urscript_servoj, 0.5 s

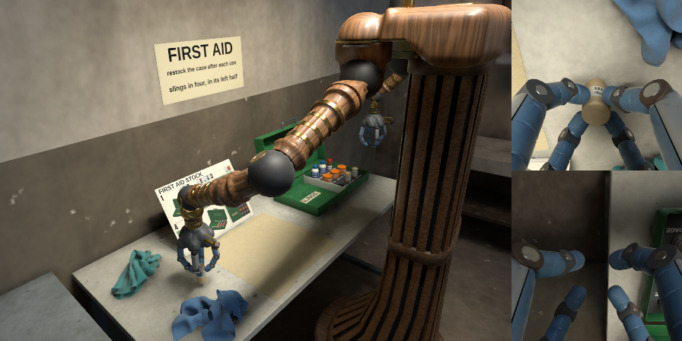R joints 100 99 -133 108 85 -47 -32, 332 -694 979, 0 0 -100, 79 61 0, 46, tips 0 -33 179, 33 0 179, 0 33 179, -32 0 179. L joints 89 72 -118 95 68 -65 -37, 491 598 881, 0 0 -100, -61 79 0, 27, tips 0 22 178, 24 0 178, 1 -24 178, -24 0 178. Torso joints 528. Base. Camera -291 1266 1678, 56 -73 -40, -81 -59 -5
servoj([1.7515, 1.7267, -2.3169, 1.8873, 1.4874, -0.8167, -0.5535]) # right
rq_move(194) # right
set_thumb([0.000, -0.033, 0.179]) # right
set_index([0.033, 0.000, 0.179]) # right
set_middle([0.000, 0.033, 0.179]) # right
set_ring([-0.032, 0.000, 0.179]) # right
servoj([1.5536, 1.2646, -2.0645, 1.6630, 1.1840, -1.1315, -0.6381]) # left
rq_move(219) # left
set_thumb([0.000, 0.022, 0.178]) # left
set_index([0.024, 0.000, 0.178]) # left
set_middle([0.001, -0.024, 0.178]) # left
set_ring([-0.024, 0.000, 0.178]) # left
set_torso([0.528])
set_base([0.000, 0.000, 0.0000])

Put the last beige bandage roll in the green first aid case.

set_index([0.033, 0.001, 0.179]) # right
set_ring([-0.033, 0.000, 0.179]) # right
servoj([1.5668, 1.3182, -2.0562, 1.9029, 1.1502, -1.2143, -0.4365]) # left
rq_move(239) # left
set_thumb([0.000, 0.009, 0.171]) # left
set_index([0.006, 0.000, 0.169]) # left
set_middle([0.000, -0.006, 0.168]) # left
set_ring([-0.004, 0.001, 0.168]) # left
set_base([0.000, 0.000, 0.0002])
